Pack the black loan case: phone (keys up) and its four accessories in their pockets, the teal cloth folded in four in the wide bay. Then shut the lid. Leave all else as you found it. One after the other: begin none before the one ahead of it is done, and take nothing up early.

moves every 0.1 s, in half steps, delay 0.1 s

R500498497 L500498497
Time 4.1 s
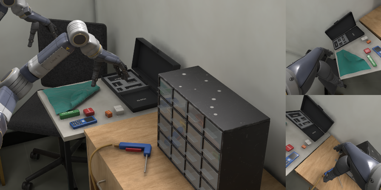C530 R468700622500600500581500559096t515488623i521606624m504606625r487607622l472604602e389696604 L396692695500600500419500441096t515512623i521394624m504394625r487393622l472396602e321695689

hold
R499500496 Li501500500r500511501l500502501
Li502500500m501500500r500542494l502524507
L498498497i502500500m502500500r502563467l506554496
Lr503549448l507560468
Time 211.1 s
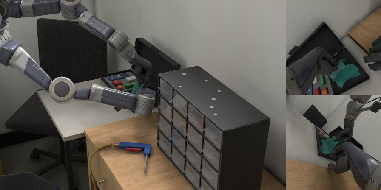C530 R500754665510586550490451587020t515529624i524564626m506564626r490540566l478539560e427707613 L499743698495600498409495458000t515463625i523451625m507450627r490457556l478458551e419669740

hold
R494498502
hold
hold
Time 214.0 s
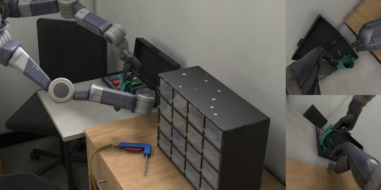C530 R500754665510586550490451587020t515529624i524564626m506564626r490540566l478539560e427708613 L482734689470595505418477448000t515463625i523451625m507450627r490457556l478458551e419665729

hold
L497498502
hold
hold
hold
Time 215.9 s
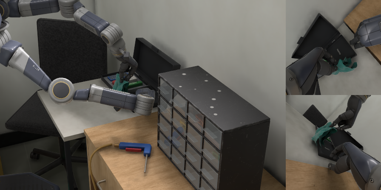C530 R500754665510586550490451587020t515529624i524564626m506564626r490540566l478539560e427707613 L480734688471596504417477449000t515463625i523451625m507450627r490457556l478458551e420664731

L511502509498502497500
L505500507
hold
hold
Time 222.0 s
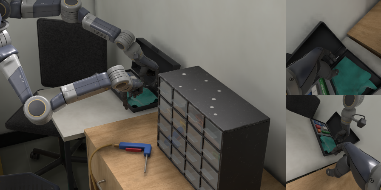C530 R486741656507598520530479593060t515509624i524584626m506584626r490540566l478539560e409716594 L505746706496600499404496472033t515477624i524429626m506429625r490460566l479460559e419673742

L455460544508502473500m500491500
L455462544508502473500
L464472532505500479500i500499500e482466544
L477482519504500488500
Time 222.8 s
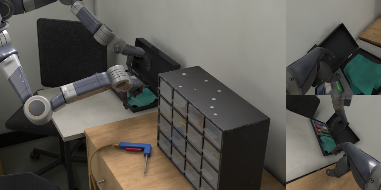C530 R486741657507598519530479593060t515509624i524584626m506584626r490540566l478539560e409716594 L496736717520598506406521474060t515491624i524416625m507416625r490460566l479460559e414660763

hold
L496484505500496500500t500502500i500498500m500498500
L495466511498492501500t500510500i500489500m500489500
L493442517498486501500t500518500i500481500m500481500
L492422523500482503500t500518499m500482500e491456504
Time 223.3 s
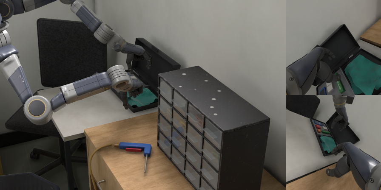C530 R486741657507598519530479593060t515509624i524584626m506584626r490540566l478539560e409716593 L496733718519598506407520471067t515494624i524412626m507412625r490460566l479460559e413658763

L493410529500478503500i500491498e488448501
L500412532498478504500e490458500
L520440532500486503500e497482495
L540472533501494502500e505504489
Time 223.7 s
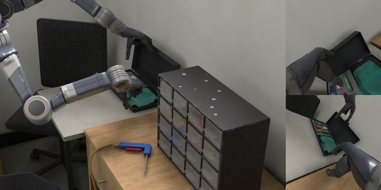C530 R486741657507598519530479593060t515509624i524584626m506584626r490540566l478539560e409716594 L495715724516598508412518457096t515511623i524398625m507394625r490460566l479460559e411648764

L541504527500498500500
L530524518
L514534510
L501530502
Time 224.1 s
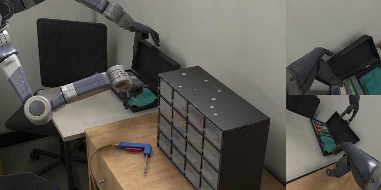C530 R486741657507598519530480593060t515509624i524584626m506584626r490540566l478539560e409716593 L503714729515599508413517454096t515512623i524398625m507394625r490460566l479460559e412651763

L485514493
L469498487500500500500
L452492477498500501500i500496499e493480507
L438492470e492474506
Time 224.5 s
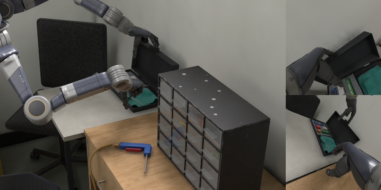C530 R486741657507598519530479593060t515509624i524584626m506584626r490540566l478539560e409716593 L501718728515598508413518454096t515512623i524397625m507394625r490460566l479460559e412652763

L425498462500500503500i500497499e492478506
L417504458e493486505
L413516456498500504500e497492500
L416528456i500502501e503500493
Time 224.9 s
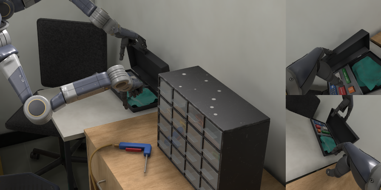C530 R486741657507598519530479593060t515509624i524584626m506584626r490540566l478539560e409716594 L486718720514599508413516454096t515512623i524392624m507394625r490460566l479460559e410647765

L421540460e509512489
L425550462498500504500e513520484
L432560465e516530481
L439568469500500503500e518538477
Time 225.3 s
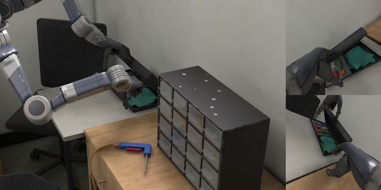C530 R486741657507598519530479593060t515509624i524584626m506584626r490540566l478539560e409716594 L468726711513599506412514454096t515512623i524394624m507394625r490460566l479460559e411649763

L448574475500500503500m500499500e519546475
L459576480498500504500e517550476
L471568486e512544479
L480556492i500498499
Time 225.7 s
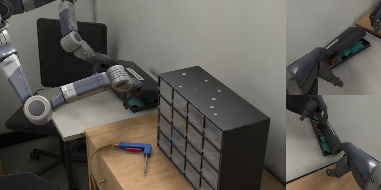C530 R486741657507598519530479593060t515509624i524584626m506584626r490540566l478539560e409716594 L456744704510599506412512454096t515512623i524395625m506395625r490460566l479460559e416660756

L488544496
L494534499498500501500i500499500m500497500
L496532501500500503500m500496499
L497534502
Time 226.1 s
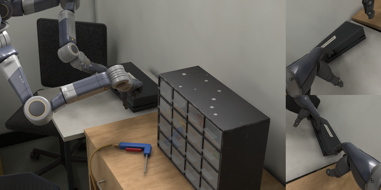C530 R486741657507598519530479593060t515509624i524584626m506584626r490540566l478539560e409716593 L454752703511599505412512454096t515512623i524394624m506395625r490460566l479460559e417665755

L501536504m500499500e502514496
L501530504
L502526506
hold
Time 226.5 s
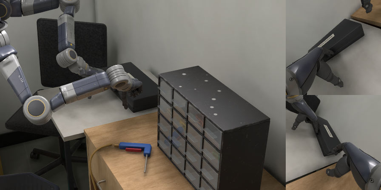C530 R486740657507598519530479593060t515509624i524584626m506584626r490540566l478539560e409716594 L453756702513599507412514454096t515512623i524394624m505393625r490460566l479460559e417668752

Lm501501501
hold
Lm502501502
hold
Lm502502502
hold
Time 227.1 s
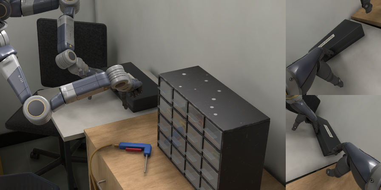C530 R486741657507598519530479593060t515509624i524584626m506584626r490540566l478539560e409716594 L453756703514599508413516454096t515512623i524394624m506393625r490460566l479460559e418668752

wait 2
L502504506m502501502
L498488504
L492466503m502501501
L483442500495502506500e492460520
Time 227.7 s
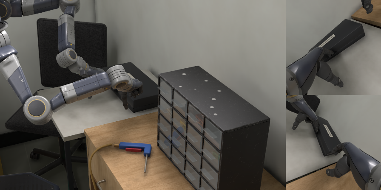C530 R486741657507598519530480593060t515509624i524584626m506584626r490540566l478539560e409716594 L453755703511599507412513454096t515512623i524394624m507395627r490460566l479460559e417666754

L462432502496504505500m499499499e489450530
L446436506497508507500e485452530
L433440512496510508500m499499499e479454539
L425440515495512511500e473454545
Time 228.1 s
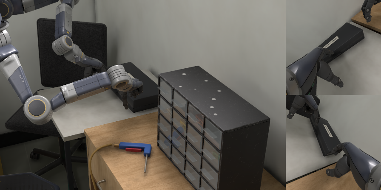C530 R486741657507598519530479593060t515509624i524584626m506584626r490540566l478539560e409716593 L445741704507600504410508457096t515512623i524394624m507394626r490460566l479460559e414655761

L425444515497512509500e473458538
L430452512497510507500e475462534
L447464508497508507500
L466476507498506504500
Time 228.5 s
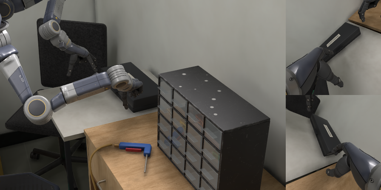C530 R486741657507598519530479593060t515509624i524584626m506584626r490540566l478539560e409716594 L429729706502600501407502464096t515512623i524394624m507394626r490460566l479460559e408647768

L483488504
hold
hold
hold
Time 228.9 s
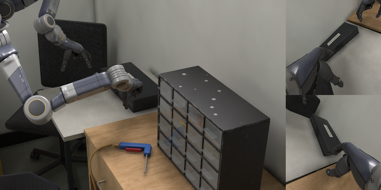C530 R486741657507598519530479593060t515509624i524584626m506584626r490540566l478539560e409716594 L426727707500600500406500466096t515512623i524394624m507394626r490460566l479460559e407646769

hold
R491492497t500492500i500509500m500509500
R480484492t500483500i500517500m500517500
R468474486t500480498i500520498m500520499
R459466480t500487498i500512498m500513499
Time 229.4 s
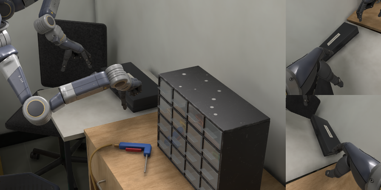C530 R484739656507598519530480593078t515500625i524594626m506593626r490540566l478539560e408716593 L426727707500600500406500466096t515512623i524394624m507394626r490460566l479460559e408646769

R455464478e477498477
R459464480
R467472484
R476482490
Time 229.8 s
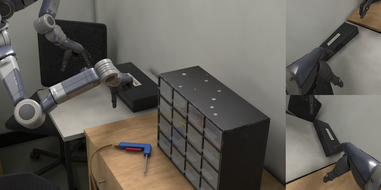C530 R476732651507598519530479593096t515487623i524606624m506606625r490540566l478539560e402717588 L426727707500600500406500466096t515512623i524394624m507394626r490460566l479460559e408646769

R488490496
hold
hold
hold
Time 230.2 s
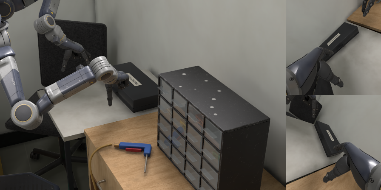C530 R473729650507598519530479593096t515487623i524606624m506606625r490540566l478539560e401717587 L426727707500600500406500466096t515512623i524394624m507394626r490460566l479460559e408646769

hold
hold
R498500501
R500500500
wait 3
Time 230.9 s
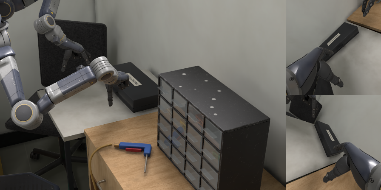C530 R473730650507598519530479593096t515487623i524606624m506606625r490540566l478539560e401717587 L426727707500600500406500466096t515512623i524394624m507394626r490460566l479460559e408646769

hold
hold
hold
hold
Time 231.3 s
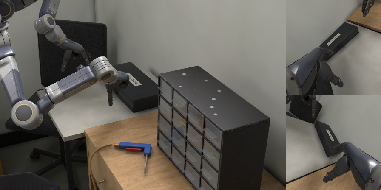C530 R473730650507598519530479593096t515487623i524606624m506606625r490540566l478539560e401717587 L426727707500600500406500466096t515512623i524394624m507394626r490460566l479460559e408646769

hold
hold
hold
hold
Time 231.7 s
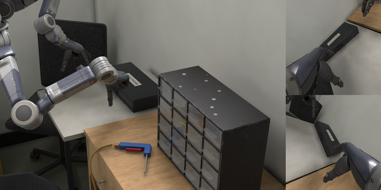C530 R473730650507598519530479593096t515487623i524606624m506606625r490540566l478539560e401717587 L426727707500600500406500466096t515512623i524394624m507394626r490460566l479460559e408646769

done
